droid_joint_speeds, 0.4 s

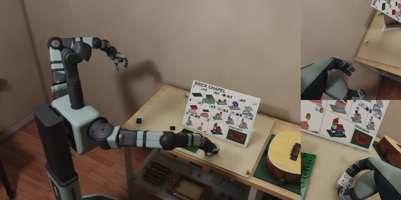R joints 107 57 39 74 17 -5 -40, 603 -424 29, 8 29 -95, 96 -29 -1, 36, tips 12 15 104, 19 64 105, 5 64 105, -8 34 55. L joints 169 33 21 106 38 -24 -31, 513 271 332, 0 0 -100, -100 8 0, 45, tips 13 -10 104, 20 -68 105, 5 -68 105, -8 -34 56. Torso joints 697. Base. Camera -476 -1221 1335, 52 63 -58, 76 -64 -2

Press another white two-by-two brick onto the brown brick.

[0.03, 0.01, -0.01, 0.01, 0.01, -0.01, -0.01, 0.69, 0.000, 0.004, 0.000, 0.000, -0.016, 0.000, 0.000, -0.016, 0.000, 0.000, 0.000, 0.000, 0.00, 0.00, 0.00, 0.00, 0.00, 0.00, 0.00, 0.44, 0.000, 0.000, 0.000, 0.000, 0.000, 0.000, 0.000, 0.000, 0.000, 0.000, 0.000, 0.000, 0.000, 0.000, 0.000, 0.000]
